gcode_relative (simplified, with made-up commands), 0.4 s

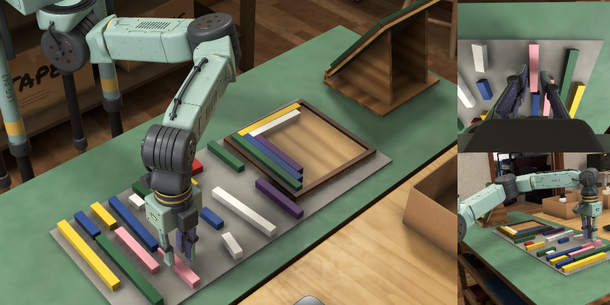R 773 -139 854, 0 0 -100, -1 -100 0, 24. Base. Camera 1419 -580 1769, -57 50 -66, 66 75 0

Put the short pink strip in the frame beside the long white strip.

G91 G1 X0.1 Y-0.1 Z-8.1
